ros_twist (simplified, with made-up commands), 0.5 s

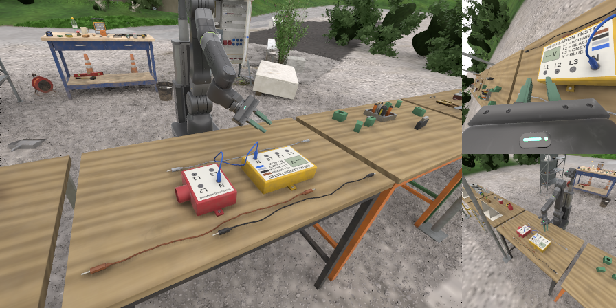R 512 109 146, 61 64 -47, 26 -72 -64, 28. Base. Camera 1109 -349 506, -73 39 -56, 43 90 6

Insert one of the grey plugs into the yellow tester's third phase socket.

twist: {linear: {x: -0.019, y: 0.098, z: 0.026}, angular: {x: 0.37, y: 0.56, z: -0.11}}
gripper: {position: 0.028}
cmd_vel: {linear: {x: 0.000, y: 0.000}, angular: {z: 0.000}}
